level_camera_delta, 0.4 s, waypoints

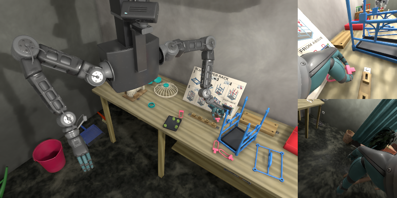R -337 829 565, 0 100 0, 54 0 -84, 96, tips 15 -12 123, 21 106 124, 4 106 125, -13 107 122. L 483 1047 1040, 0 93 -37, -100 0 0, 17, tips 15 -25 124, 16 -70 125, 6 -44 65, -10 -41 57. Base. Camera 1078, -2 63 78, 100 3 0

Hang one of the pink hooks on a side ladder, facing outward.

R500500500 L508437496522486501485t501483496i502517496m500499498r500499499 B500500500
